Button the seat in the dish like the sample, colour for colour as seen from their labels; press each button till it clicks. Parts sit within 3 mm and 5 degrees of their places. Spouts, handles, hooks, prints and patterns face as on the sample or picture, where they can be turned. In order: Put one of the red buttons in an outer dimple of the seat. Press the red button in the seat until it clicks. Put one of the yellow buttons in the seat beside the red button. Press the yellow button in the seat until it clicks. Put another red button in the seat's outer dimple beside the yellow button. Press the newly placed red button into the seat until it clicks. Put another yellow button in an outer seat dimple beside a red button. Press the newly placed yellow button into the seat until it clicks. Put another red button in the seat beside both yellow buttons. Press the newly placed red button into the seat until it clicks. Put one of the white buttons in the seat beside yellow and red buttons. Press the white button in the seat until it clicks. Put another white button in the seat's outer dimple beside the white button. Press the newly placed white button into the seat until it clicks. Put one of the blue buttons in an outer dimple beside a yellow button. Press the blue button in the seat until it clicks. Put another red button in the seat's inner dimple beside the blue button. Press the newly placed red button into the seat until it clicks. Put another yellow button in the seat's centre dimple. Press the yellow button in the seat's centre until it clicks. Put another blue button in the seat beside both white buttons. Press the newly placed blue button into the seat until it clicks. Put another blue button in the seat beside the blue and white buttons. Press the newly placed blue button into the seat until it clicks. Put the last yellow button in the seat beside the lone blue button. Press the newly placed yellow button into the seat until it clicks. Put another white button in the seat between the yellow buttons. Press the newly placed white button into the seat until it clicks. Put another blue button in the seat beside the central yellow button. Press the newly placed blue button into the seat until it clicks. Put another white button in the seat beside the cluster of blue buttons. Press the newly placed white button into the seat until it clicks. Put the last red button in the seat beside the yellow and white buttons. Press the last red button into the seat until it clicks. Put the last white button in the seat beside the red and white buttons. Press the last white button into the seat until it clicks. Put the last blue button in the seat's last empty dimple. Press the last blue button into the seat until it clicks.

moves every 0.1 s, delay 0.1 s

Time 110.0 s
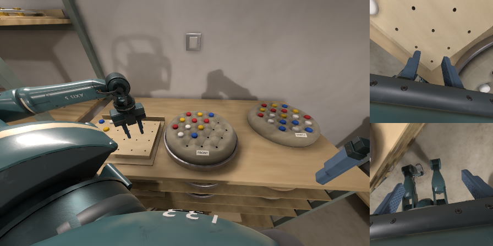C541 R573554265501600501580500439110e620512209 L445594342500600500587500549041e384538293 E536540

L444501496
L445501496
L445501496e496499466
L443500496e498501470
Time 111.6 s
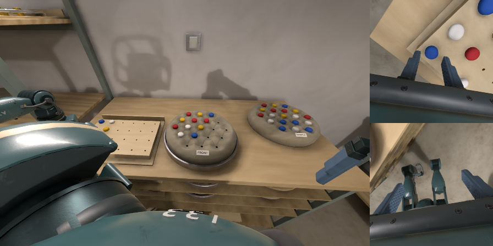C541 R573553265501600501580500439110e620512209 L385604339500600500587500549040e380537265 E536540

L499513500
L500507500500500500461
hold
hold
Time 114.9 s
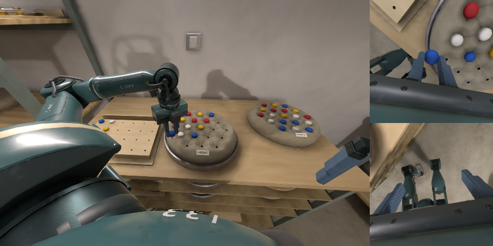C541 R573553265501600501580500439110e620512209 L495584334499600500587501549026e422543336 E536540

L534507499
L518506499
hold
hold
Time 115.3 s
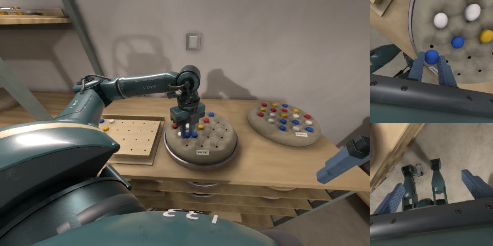C541 R573553265501600501580500439110e620512209 L505586333500600500587500549026e431545340 E536540

hold
L500507499
L500514499
L500518499
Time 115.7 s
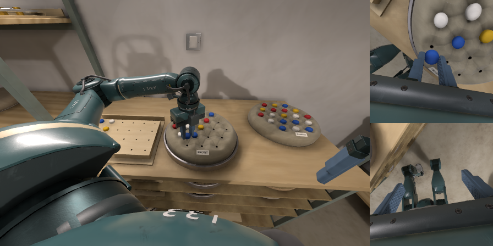C541 R573553265501600501580500439110e620512209 L505589333500600500587500549026e431546340 E536540

L500517500
L500515500
L500513500
L500512500
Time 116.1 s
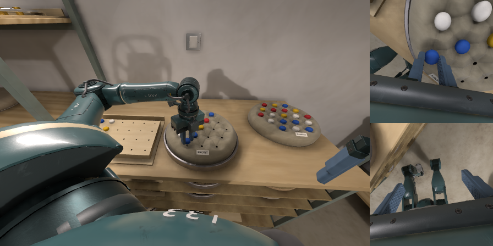C541 R573553265501600501580500439110e620512209 L505595333500600500587500549026e430548340 E536540

L500510500
L500506500
hold
hold
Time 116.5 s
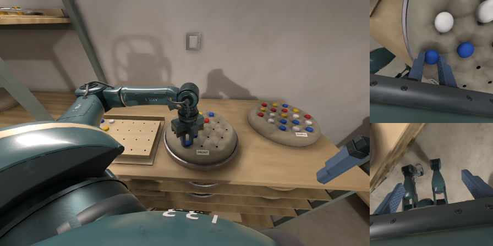C541 R573553265501600501580500439110e620512209 L505598333500600500587500549026e430549339 E536540

hold
L500499500500500500510
L500499500500500500505
hold
hold
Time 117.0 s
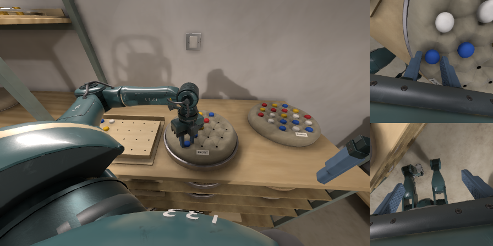C541 R573553265501600501580500439110e620512209 L505598333500600500587500549031e430549339 E536540

L500501500
hold
L500498500
L500494500
L500493500
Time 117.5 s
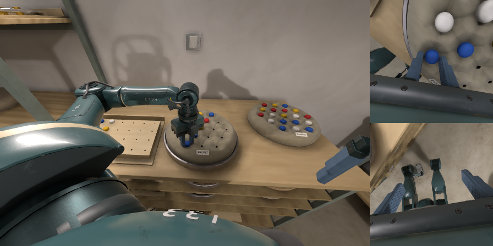C541 R573553265501600501580500439110e620512209 L505597333500600500587500549031e430549339 E536540

L500496500
hold
hold
L500500500500500500483
hold
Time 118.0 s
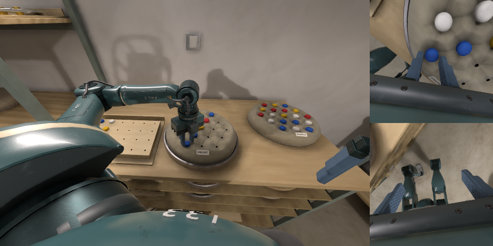C541 R573553265501600501580500439110e620512209 L505596333500600500587500549031e430548340 E536540

hold
hold
hold
L500505500
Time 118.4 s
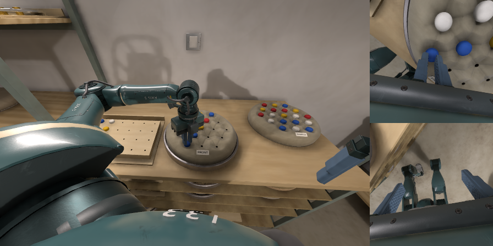C541 R573553265501600501580500439110e620512209 L505596333500600500587500549014e430548340 E536540

L500510500
L499513500
L499518500
hold
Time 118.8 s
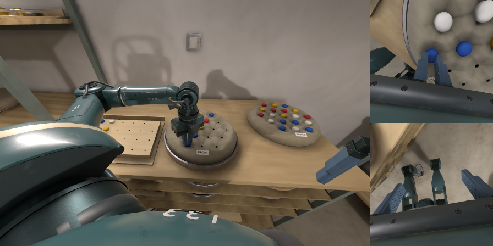C541 R573553266501600501580500439110e620512209 L505597334501600501587499549013e430549340 E536540

L499518499
hold
hold
L499506500
L497495500498500501528
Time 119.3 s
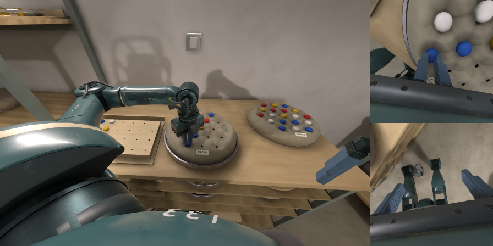C541 R573553265501600501580500439110e620512209 L505597334501600500587499549014e430549340 E536540

L485488504
L471484508
L459489513
L453496515
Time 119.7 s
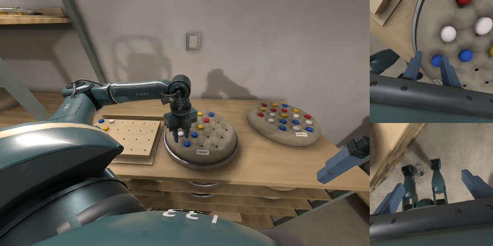C541 R573553265501600501580500439110e620512209 L494592337500600500587500549041e419546335 E536540

L450500516
L450501516
L449501516
L450501516
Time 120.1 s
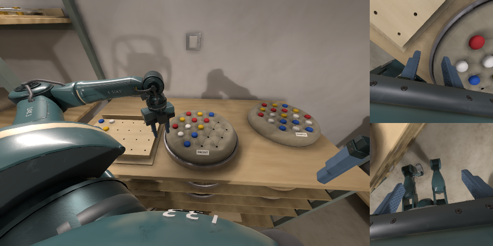C541 R573553265501600501580500439110e620512209 L473592344500600500587500549041e401541321 E536540

L450501516
L449501516
L449501516
L450501515
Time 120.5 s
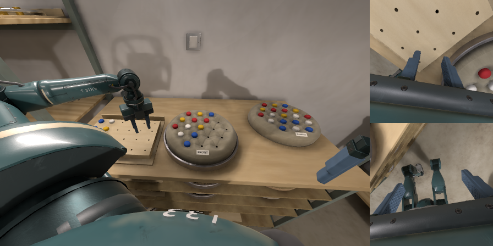C541 R573553265501600501580500439110e620512209 L452593351500600500587500549041e391536307 E536540

L450501515e488495476
L451501515
L451500516
L450501516
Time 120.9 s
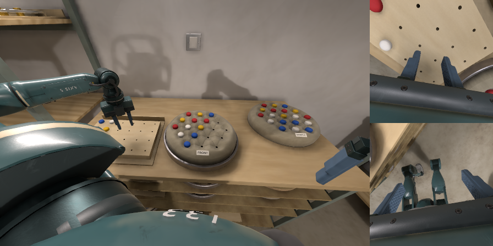C541 R573553265501600501580500439110e620512209 L431594358500600500587500549041e386534297 E536540

L450502516
L450504515
L452509515
L457515514e500503501
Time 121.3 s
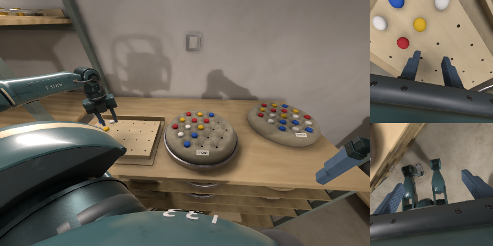C541 R573553265501600501580500439110e620512209 L409596365500600500587500549041e385532295 E536540

L472522509e501504504
L487524504e501504504
L496516501
hold
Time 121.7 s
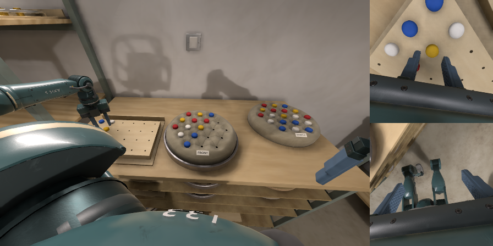C541 R573553265501600501580500439110e620512209 L402604368500600500587500549041e386534296 E536540

hold
hold
hold
L501507500500500500497
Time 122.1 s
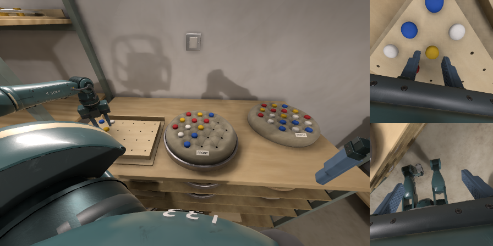C541 R573554265501600501580500439110e620512209 L402604368500600500587500549041e386534296 E536540

L501514501
L501513501
L500508500500500500461
L500502500
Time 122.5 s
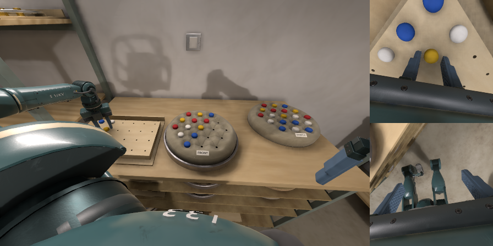C541 R573554265501600501580500439110e620512209 L402609368500600500587500549030e386534297 E536540

L500499500
hold
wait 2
L500499500
L500493500
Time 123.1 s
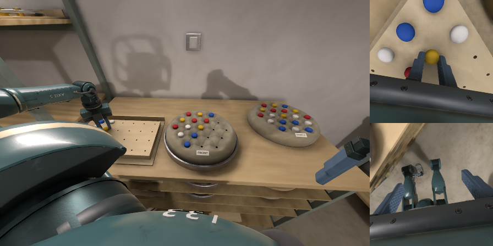C541 R573554265501600501580500439110e620512209 L402609368500600500587500549026e386534297 E536540

L500486500
L500478500
L502471500
L509461500
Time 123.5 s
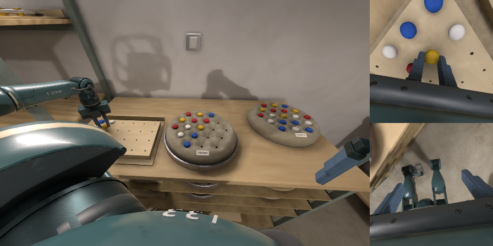C541 R573554265501600501580500439110e620512209 L402601368500600500587500549026e386533296 E536540

L518456501
L533466501e503505509
L548480502
L556492503
